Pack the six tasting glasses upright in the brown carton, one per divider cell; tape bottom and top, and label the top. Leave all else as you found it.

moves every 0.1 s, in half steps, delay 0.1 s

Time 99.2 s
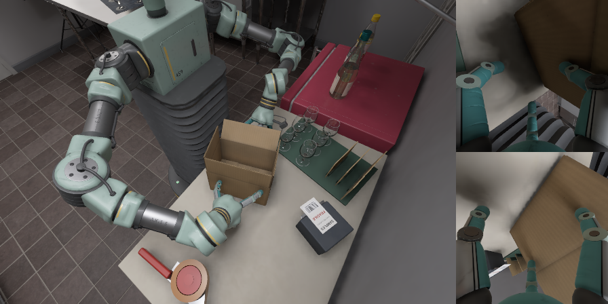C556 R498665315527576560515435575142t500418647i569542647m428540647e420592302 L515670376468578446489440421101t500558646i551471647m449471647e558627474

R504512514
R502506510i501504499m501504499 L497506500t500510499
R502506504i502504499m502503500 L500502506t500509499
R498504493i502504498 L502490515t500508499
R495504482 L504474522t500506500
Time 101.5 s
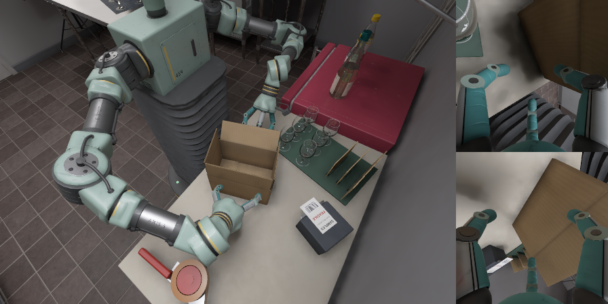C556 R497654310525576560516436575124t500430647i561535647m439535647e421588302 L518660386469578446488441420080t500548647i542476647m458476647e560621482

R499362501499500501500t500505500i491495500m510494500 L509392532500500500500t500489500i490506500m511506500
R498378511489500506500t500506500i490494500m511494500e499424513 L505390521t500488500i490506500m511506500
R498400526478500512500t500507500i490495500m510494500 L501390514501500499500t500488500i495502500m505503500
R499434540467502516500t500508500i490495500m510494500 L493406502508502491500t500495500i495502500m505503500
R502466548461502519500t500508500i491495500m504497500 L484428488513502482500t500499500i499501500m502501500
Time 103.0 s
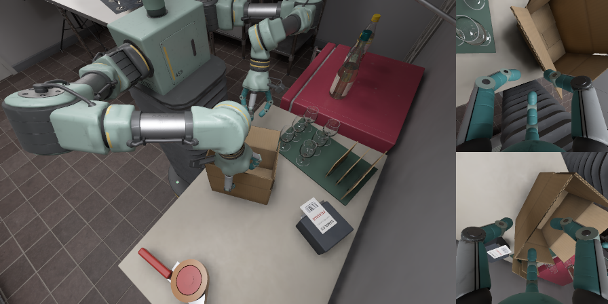C556 R498628324505599516529483594073t500455647i538522647m462522647e425556311 L513634383489593465473463411045t500531647i526485647m474485647e562588459

hold
hold
L499498501
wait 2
R500522506 L495518485
R503546506 L491538471500498500500
R502564504 L488554462
R498564496 L488554465
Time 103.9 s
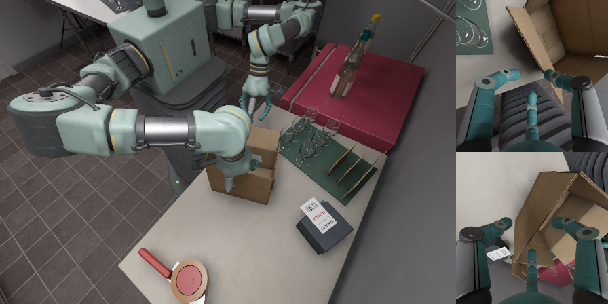C556 R498633324505598517529483594075t500455646i539522647m461523647e426558310 L513638380489593465473463411045t500531647i526485647m474485647e561590457

R493550481508500497500 L492544482496500502500
R487532464515500495500 L497532500492500500500
R484520455522500493500 L501524514489500503500t500499500
R482516454522500493500 L504518520489500503500
R485522454522500493500i500498499 L504516520492500503500
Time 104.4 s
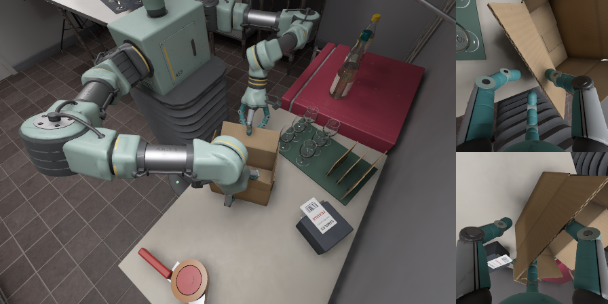C556 R497642319507596526528473592076t500455646i539525647m461525647e424566307 L512646377488591461474459413046t500533647i526485647m474485647e561597455

R487524458519500493500m500497500 L504512520t500496499
R489520468i500495499m500495500 L502508515t500494498
R494508483 L502500510t500493498
R499478504492500503500i499493500m500493500 L499470499508500497500t500492498
R504446522481500507500i499492500m500492500 L495438487515500495500t500492498
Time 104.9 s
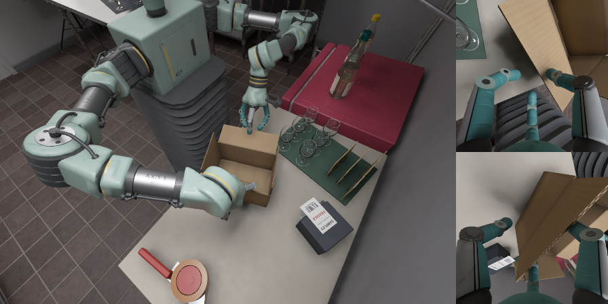C556 R495644313511593536527462589078t500455646i540527646m461527646e421573305 L512648380487590458474456414047t500534647i526485647m474485647e562601460

R507420528478500507500i499492500m500492500 L492410476522500493500t500492498
R504410531480500504500i500498500m500499500 L491398465525500493500t500499500
R496424543485500502500i500502501m500502500 L495412446521500492500t500503501
R487442556487500499500m500503500e494454516 L503436425515500492500t500504501
R481466572490500496500e486466512 L512464406511500491500
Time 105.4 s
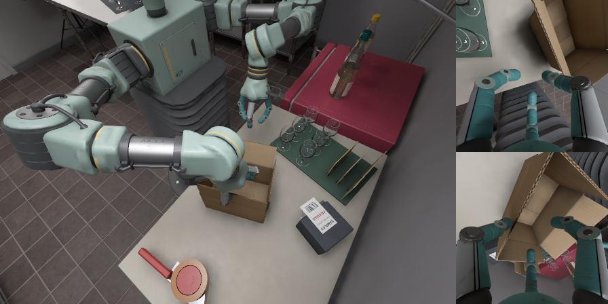C556 R495630318508597523528475593074t500455646i539521646m460521646e421562308 L512631373492596472472471409043t500528646i526485647m474485647e558584448

R478482580493500496500i500501500 L519482396505498491500
R474492585494502495500m500501500 L522490393504498493500
R473496586494502495500 L523492391502498491500
R473504586495502493500 L522494393502500491500
R474516579495500493500 L520500397501500490500
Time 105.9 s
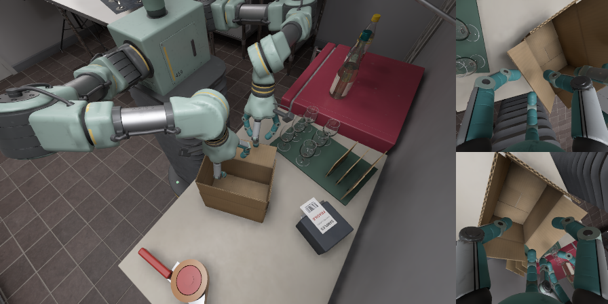C556 R491627334511598517528480594075t500455646i539523647m461523646e417556309 L516628350497597477472477407044t500530646i526485647m474485647e548576430

R480538558 L516530423
R485558535 L516562450500498494500
R480562519 L523572475
R471556514500500500500 L533562487
R458540513 L541542491
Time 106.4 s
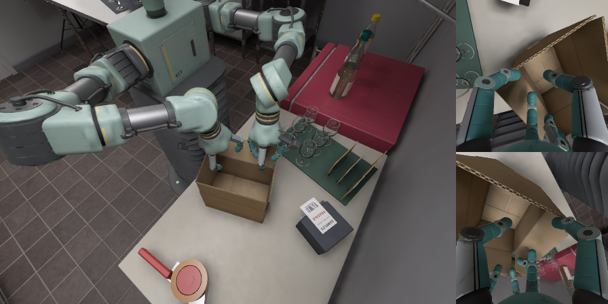C556 R487637343514598516527481594075t500455646i539523647m461523646e417559308 L520637337501598478471479406044t500530646i526485647m474485647e539580418

R450530514 L544530494
R450524514 L544524494
R454524512 L542522495
R469518510i504499500 L532516497
R486506506 L518502501t500501501
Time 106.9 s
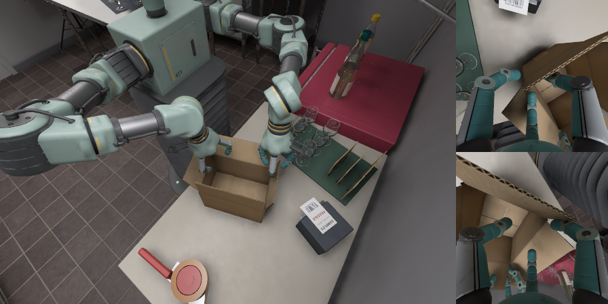C556 R478644346514598516528481594073t500455646i535523646m461523646e411564306 L528644334501597478471479407044t500529646i526485647m474485647e539585417

R510474501i507500500e506500500 L496476504t500502501
R524444497i509500501 L479446508
R524414497i510501501 L475414507
R516402501i505500500 L479400508500500500500
R504406504i499500500 L489404506
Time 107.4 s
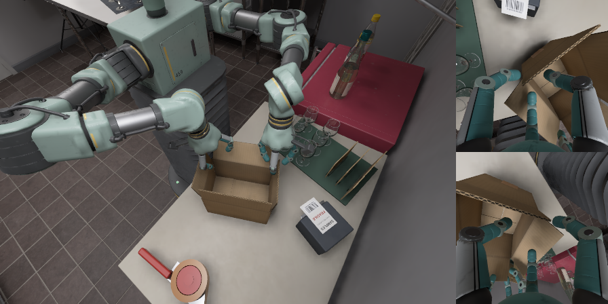C556 R480635345514598516528481594077t500455646i542523647m461523646e410562307 L527636334502597478471479407045t500531647i526485647m474485647e539581418

R497420506i497500500 L497420506t500499500
R496448504i497500500 L502448504
Ri498500500
hold
hold
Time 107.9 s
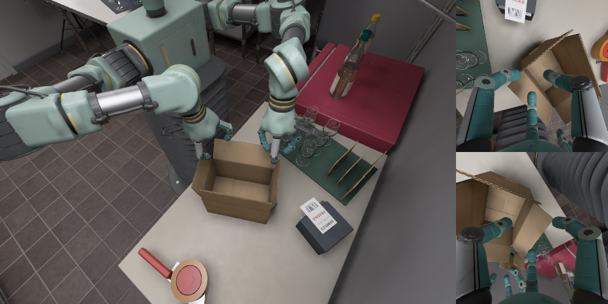C556 R480623345514598516527481594075t500455646i540523647m461523646e408556309 L526623335501597478471479407045t500530647i526485647m474485647e537572418

hold
hold
hold
hold
L500496506
hold
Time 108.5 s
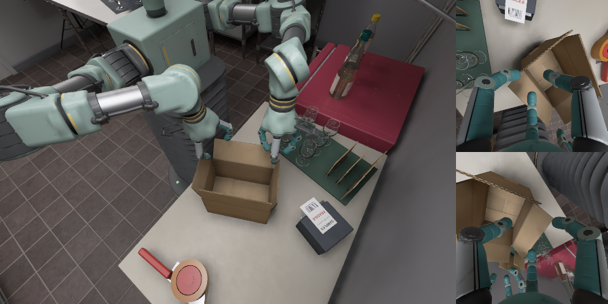C556 R480623345514598516527481594075t500455646i540523647m461523646e408556309 L526623335501597478471479407045t500530647i526485647m474485647e537572418

hold
hold
R509498478499498501500 L482504535492498503500
R519500452500498503500 L465512568485496508500e564534566
R529500429500496506500 L450518597478496512500
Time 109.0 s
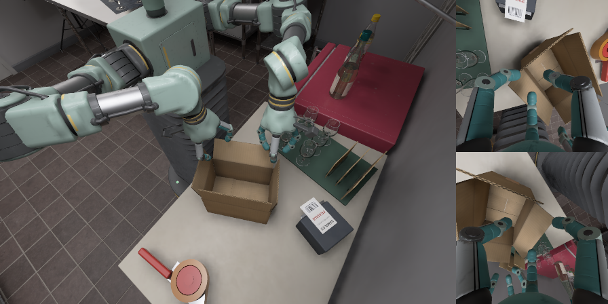C556 R481623343513598516527481594075t500455646i540523647m461523646e408556309 L525624337501597476472477407045t500530647i526485647m474485647e538572419

R534500420500496506500 L443522610474496514500
R537500415500494506500 L439522615472496516500
R535502413500494506500e537500501 L435524616472496516500
R535500410499494504500 L437532597477496514500
R534500412499496504500 L442546567481496512500
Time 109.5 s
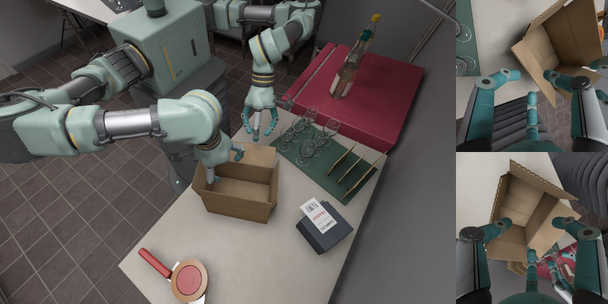C556 R488624326509598517524481595075t500455646i540523647m461523646e412558308 L514628359493590458478457412045t500530647i526485647m474485647e555583440

R534502412499496504500 L456558522488498508500
R535506413500496506500 L471566484
R530520428499496504500 L481568458
R522540449499496504500 L485568448
R510554474 L486564450
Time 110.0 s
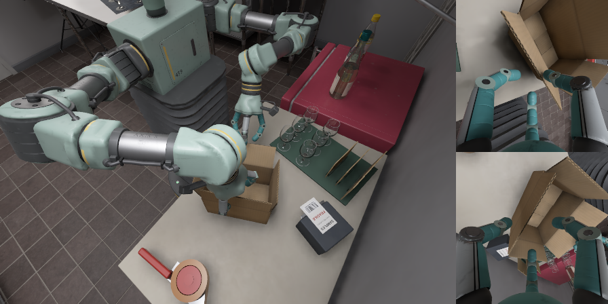C556 R495626308505598518522481596075t500455646i540523647m461523646e422559309 L506641359489587452481450415045t500530647i526485647m474485647e557595443

R504558490 L489560455
R500556500 L492556461
R499552501 L496556466
R497542494501500499500 L500544479
R495528485504500498500 L501526493
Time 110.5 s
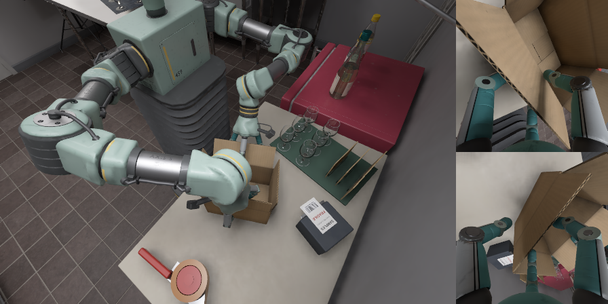C556 R496638305503598518521482596075t500455646i540523647m461523646e425565307 L504654350489587452481451415045t500530647i526485647m474485647e552604436

R492516476508500497500 L503510506499500501500
R492508474514500496500 L501502511
R492508474517502496500 L502500515
R493514475520502496500m500498500 L505500518t500498499
R493518481521504495500i500496500m500496500 L508500526500502500500t500495498
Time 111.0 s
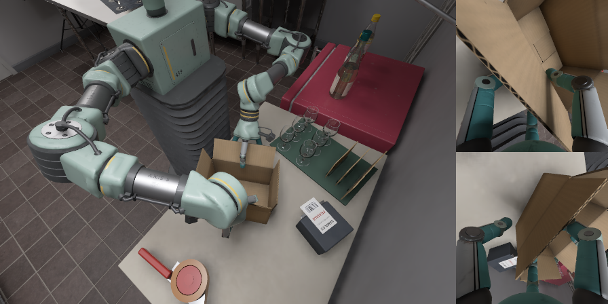C556 R495642300506596526521473594078t500455646i539526647m460526646e425570306 L505657350489586451481450416048t500535648i526485647m474485647e552607436

R495524490518504495500 L512498538500504500500
R496522507514504496500i499494500m501494500 L515498546t500489497
R500516527507504498500i499493500m501493500 L517498553500504500500t500487497
R502508540501504501500i499492500m501492500 L517496553500504500500t500486496
R504504547499506501500i499491500m501491500 L517496553500506500500t500485496
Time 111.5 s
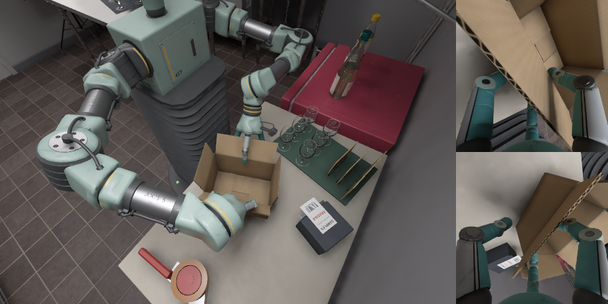C556 R494645301509592537522462590078t500455646i540527647m460527646e424575304 L507657357488586451479450416049t500537648i526485647m474485647e555607442

R504500547i499491500m501491501 L515496552t500485496
R504500544497504500500i499491499m501490500 L517498550500504500500t500485496
R503500538497504500500i499491499 L514498547501504501500t500485496
R503500532i499491499 L513498542
R501500523500504500500i499491499m501491499 L509498532t500486495
